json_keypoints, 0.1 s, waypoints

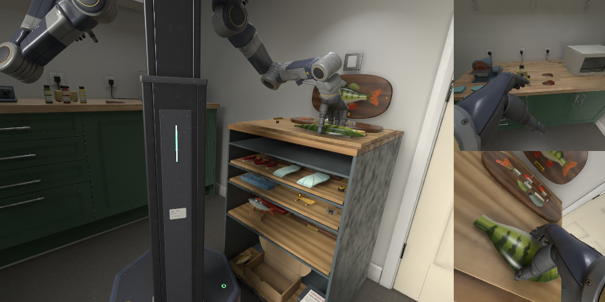R -81 -557 891, 0 0 -100, 44 -90 0, 89, tips 16 -5 125, 20 99 126, 3 99 125, -13 97 122, -27 94 107. L 399 319 1209, 51 -39 -76, -77 -61 -21, 96, tips 15 12 123, 21 -106 124, 4 -106 125, -13 -107 122, -28 -104 102. Base. Camera -754 39 1010, 92 -29 -26, -29 -96 4
{"right": {"points": [-81.5, -556.5, 1010.6, -105.5, -507.8, 890.5, -57.3, -605.6, 890.7], "thumb": [16.4, -5.0, 124.9], "index": [20.2, 99.2, 125.7], "middle": [3.5, 98.8, 125.0], "ring": [-12.9, 96.6, 121.5], "little": [-27.1, 94.0, 107.4]}, "left": {"points": [337.7, 365.4, 1300.3, 354.8, 283.5, 1196.6, 443.8, 353.9, 1220.5], "thumb": [15.0, 12.0, 123.1], "index": [21.1, -105.6, 124.2], "middle": [4.0, -106.2, 125.3], "ring": [-12.6, -106.9, 121.5], "little": [-28.2, -104.4, 102.2]}, "base": [0.0, 0.0, 0.000]}

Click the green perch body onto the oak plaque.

{"right": {"points": [-80.0, -557.5, 1009.5, -101.5, -514.3, 889.9, -60.1, -599.3, 889.2], "thumb": [16.8, 40.9, 122.5], "index": [19.8, 74.6, 127.6], "middle": [3.9, 85.1, 124.9], "ring": [-12.3, 89.3, 121.9], "little": [-27.4, 95.8, 107.2]}, "left": {"points": [337.5, 364.7, 1300.4, 354.7, 282.7, 1196.7, 443.7, 353.1, 1220.7]}, "base": [-0.2, 0.5, 0.000]}
